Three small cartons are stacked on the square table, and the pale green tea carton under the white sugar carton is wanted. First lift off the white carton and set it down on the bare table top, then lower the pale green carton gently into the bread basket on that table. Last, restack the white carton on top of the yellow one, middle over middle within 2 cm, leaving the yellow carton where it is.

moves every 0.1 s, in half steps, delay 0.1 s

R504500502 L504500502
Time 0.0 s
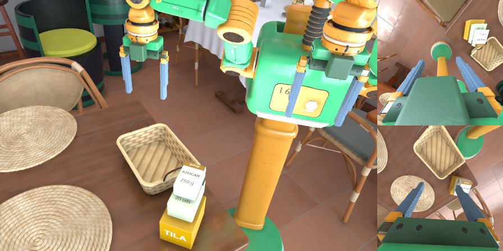C539 R476601402500600500597500474080e526550397 L562583360500600500403500525080e601547384

hold
R500498504504498502500
R497498510507494504500
R495498513511492504500
R495498518518488505500e498518483
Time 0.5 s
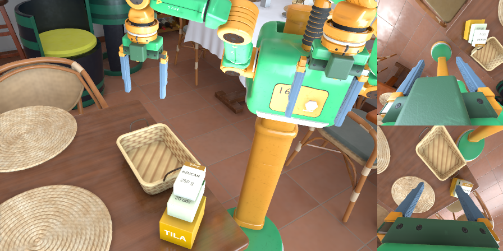C539 R475600404498600504597503477080e526551396 L562583360500600500403500525080e601547384

R492496523524484506500e498524478
R488494526527480508500e499526477
R485490528532476508500e500530475
R485484531540472506500e500536475
R485478531545470504500e501542473
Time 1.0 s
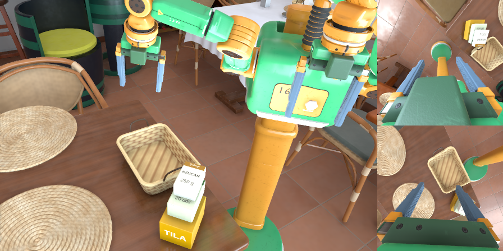C539 R471599410489595528599512498080e526557391 L562583360500600500403500525080e601547384

R485472528551468503500e502548471
R483466523556464501500e505552471
R485458515564462496500e505558473
R488452505570462493500e506564476
R492448493575462489500e507572479
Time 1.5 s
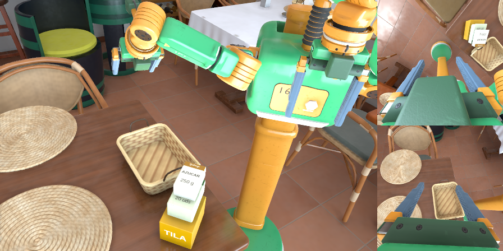C539 R466589415472569567593502536080e528570384 L562583360500600500403500525080e601546384

R496446477582462483500e510576482
R502446460588464480500e516580488
R507450442594468479500e516584495
R513456427598472476500e517586502
R519466419600482475500e512586511
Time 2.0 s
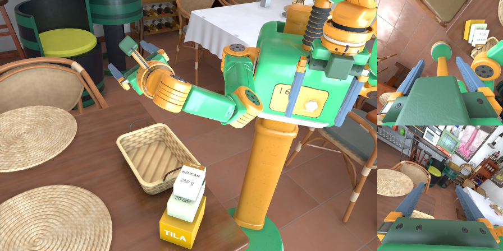C539 R466575404451507587573449546080e532591380 L562583360500600500403500525080e601547384

R518472426599494481500e498586520
R505468453591506495500e473592533
R494452490575516514500e440588547
R491432516557518529500e417568555
R501422519545510538500e413550564
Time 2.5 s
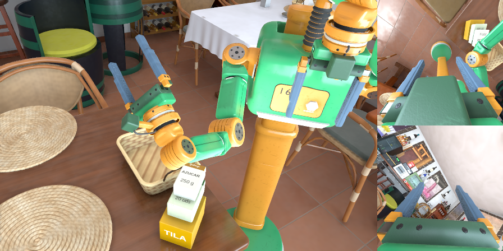C539 R467564391454442567571430489080e527615387 L563583360500600500403500525080e601547384

R521420503545502543500e413538571
R548426471549494548500e416526577
R585446433554472559500e423512583
R623484408551434574500e439502574
R640524415538400576500
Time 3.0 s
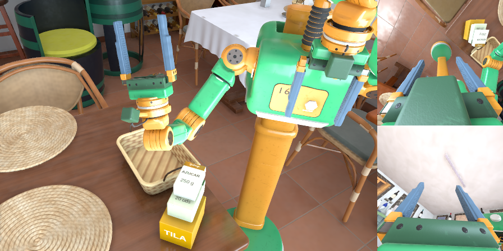C539 R480547382488405529596481479080e505625407 L562583360500600500403500525080e601547384

R632546442527386567500
R620554468523384558500e494496503
R613558485523384554500e500500496
R613560494527386556500e500496491
R615566499535388560500e497492489
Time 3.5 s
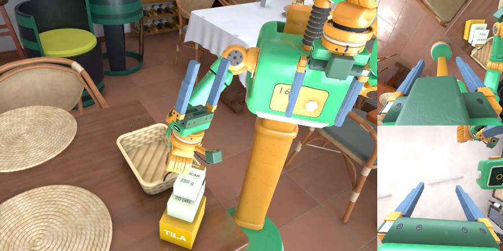C539 R514561369525404512561525575080e500625413 L562583360500600500403500525080e601547384

R627582501546394573500e490486492
R648610504555410599500e476470494
R650632514539448624500e460446494
R617636532494484631500e453426495
R570624547451496619500e455416496
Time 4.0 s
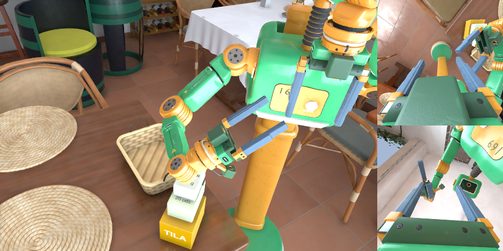C539 R550590371584449516481499598080e496619412 L562583360500600500403500525080e601547384

R528610552429488600500e465420497
R495598547427478588500e475426495
R469590536431474581500e480434503
R446580523436474575500e484442507
R431568510444474569500e488446509
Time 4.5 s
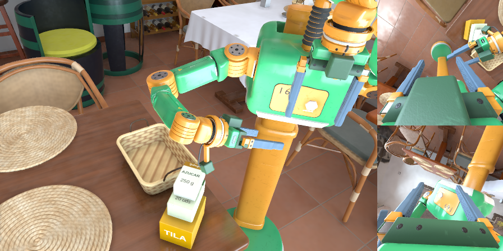C539 R551618382585544530454533582080e487600413 L562583360500600500403500525080e601547384

R423554499449476563500e490452515
R418540492455478557500e492460518
R416528486459478553500e494466519
R419516485465480551500e496472516
R426506485470484547500e497474519
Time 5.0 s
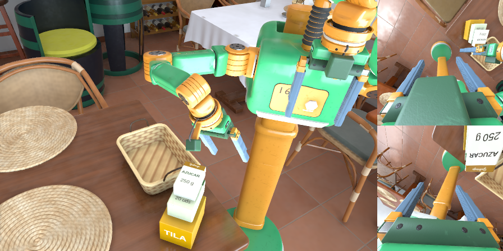C539 R529630380541590512421529554080e483587418 L562583360500600500403500525080e601547384

R432498483472486542500e497478519
R438494484475486537500e499484515
R448490487480488532500e498486517
R457488490483492527500e499488513
R464488491487494523500e499492511
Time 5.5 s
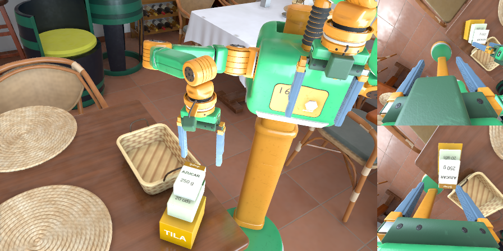C539 R511629376507599491408509538080e483582423 L562583360500600500403500525080e601547384

R472490494490494518500e500492509
R481492497492496514500
R489494499495498509500
hold
R502498501499500502500
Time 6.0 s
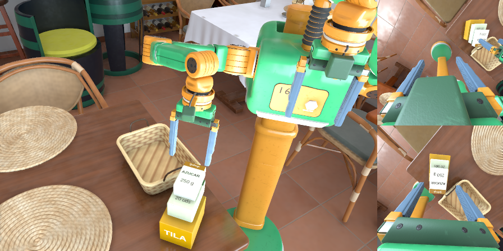C539 R505627374495599484406500534080e482580426 L562583360500600500403500525080e601547384

hold
hold
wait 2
R505500503
hold
R504498502
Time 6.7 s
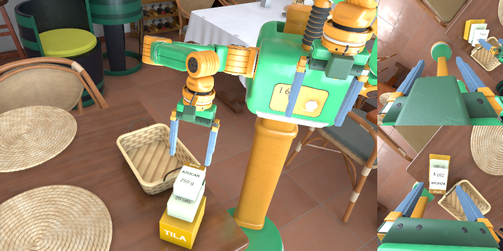C539 R505627374494598484406500534080e482580426 L562583360500600500403500525080e601547384

hold
hold
R505514498
R506532497500498500500
R506552497
R504568497
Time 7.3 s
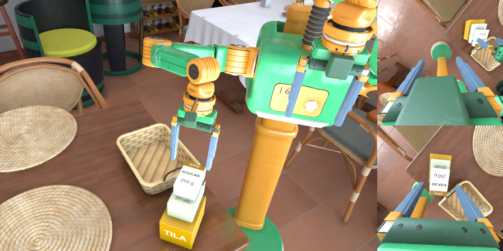C539 R506632373494599484406500533080e482581425 L562583360500600500403500525080e601547384

R503570499
R504566502
R503550504
R504530502
R504514502
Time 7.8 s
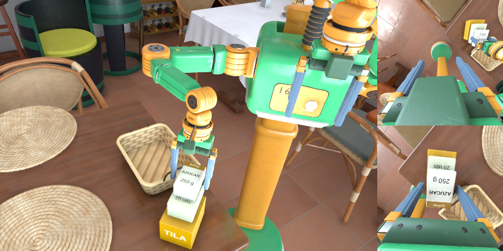C539 R506649373494599484406500533080e482587425 L562583360500600500403500525080e601547384

hold
hold
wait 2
R502498501500500500497
hold
hold
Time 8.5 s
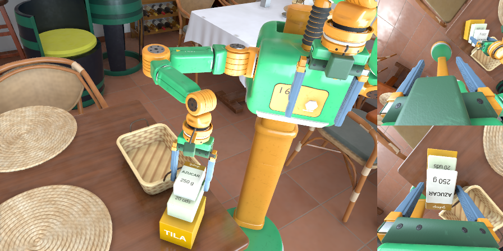C539 R506650373495599484406500533080e482588425 L562583360500600500403500525080e601547384

R504500502500500500497
hold
R502500501499500502497
hold
R504498502500500500497
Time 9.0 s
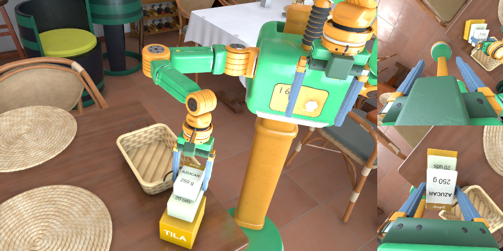C539 R506650373494598484406500534071e482588425 L562583360500600500403500525080e601547384

hold
R502500501500500500497
hold
R502500501500500500497
hold
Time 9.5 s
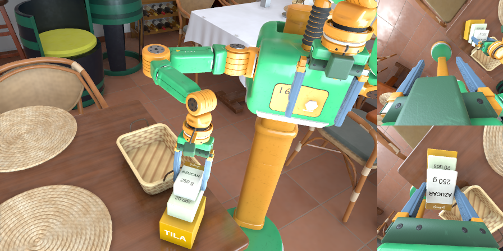C539 R506650373494598484406500533065e482588425 L562583360500600500403500525080e601547384

R504498502500500500497
hold
R504500502500500500497
hold
hold
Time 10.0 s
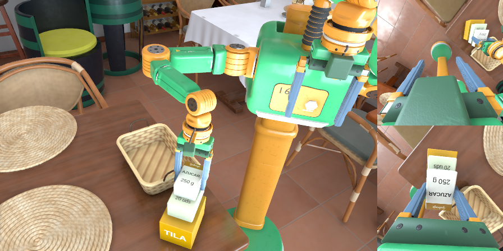C539 R506650373495599484406501534060e482588425 L562583360500600500403500525080e601547384

R501496503
R492482507
R477466513
R451464528
R424470543
R410482551
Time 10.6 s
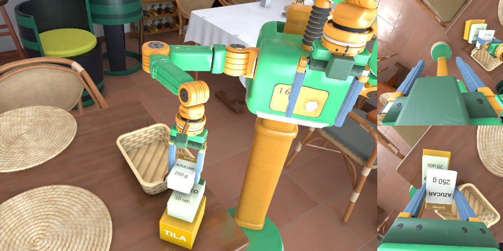C539 R500645376495599484406501533060e481587432 L562583360500600500403500525080e601547384

R408492552
R406498551
R407498549
R409498550
R408500552502502501500e507508520
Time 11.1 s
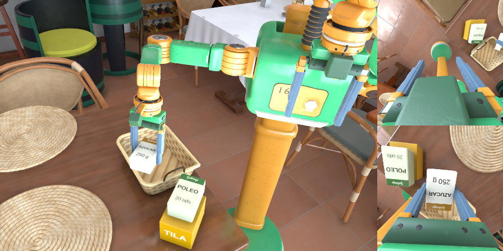C539 R474643389495598483406501533060e483589450 L562583360500600500403500525080e601547384

R405502553e505508507
R406506551e500502496
R412524548e498498487
R423546545e493498480
R441568534e493500476
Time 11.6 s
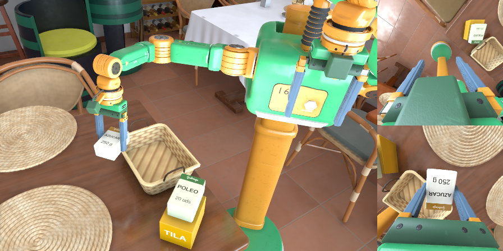C539 R448646402496598483406502534060e484590451 L562583360500600500403500525080e601547384

R460586524
R478592515
R491588509
R496566507
R500542504
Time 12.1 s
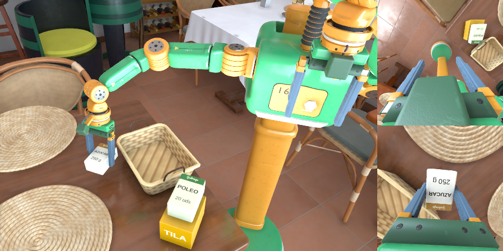C539 R438669407495598483406501534060e482592443 L562583360500600500403500525080e601547384

R503520504
hold
hold
hold
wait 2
R507494499
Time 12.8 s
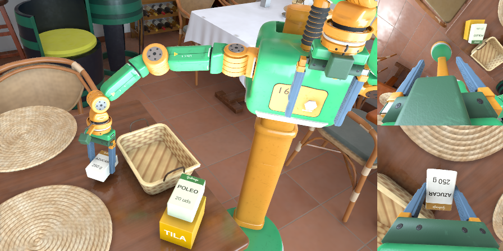C539 R437675407494598484406500535060e481593440 L562583360500600500403500525080e601547384

hold
hold
hold
R504512502
R504526502
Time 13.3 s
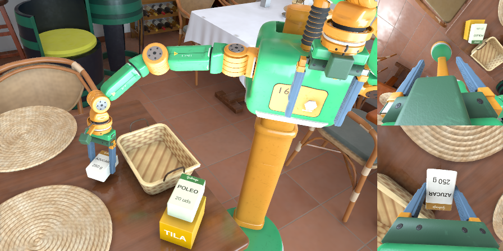C539 R438675407494598484406500535060e481593440 L562583360500600500403500525080e601547384

R504526500
R504518502
R504512502
R504508500
hold
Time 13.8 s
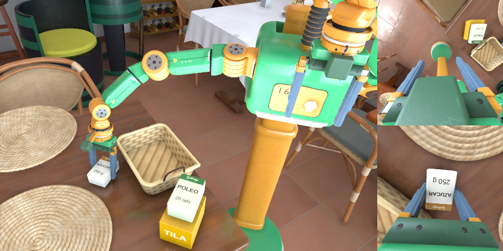C539 R438682407495598484406501535060e481596436 L562583360500600500403500525080e601547384

hold
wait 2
R504498502
R505500503
R505502503
hold
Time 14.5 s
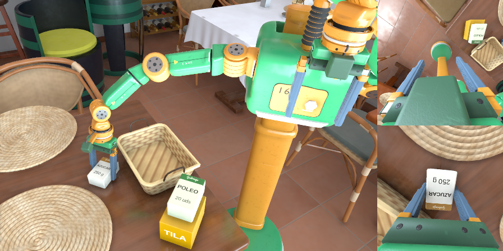C539 R438683407494598483406500535060e482597435 L562583360500600500403500525080e601547384

hold
R504502500500500500521
hold
hold
R504498502
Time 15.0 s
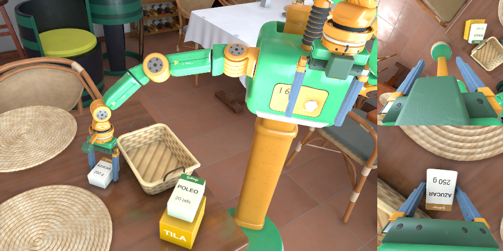C539 R438683407494598483406500535080e482598435 L562583360500600500403500525080e601547384

R504494502
R505478503
R505456503
R506430501
R507408499
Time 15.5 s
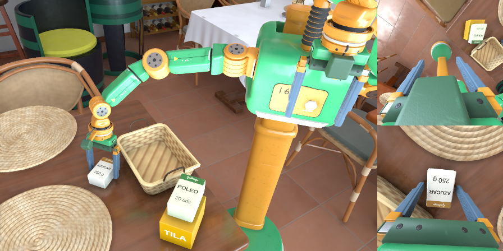C539 R438679407494598483406500535080e481595438 L562583360500600500403500525080e601547384

R511400497
R517400493501500498500
R531408485
R548418474504500497500
R568440464505500498500
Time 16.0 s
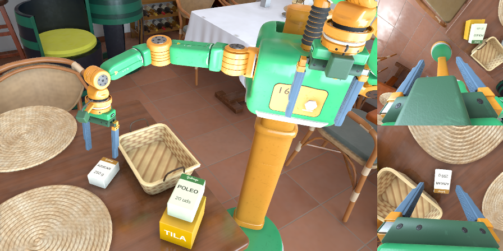C539 R441653405494598483406500534080e483590449 L562583360500600500403500525080e601547384

R581460456506500497500
R589480451506500497500
R592492448507500495500
R594498449507498495500
R594500449507498495500
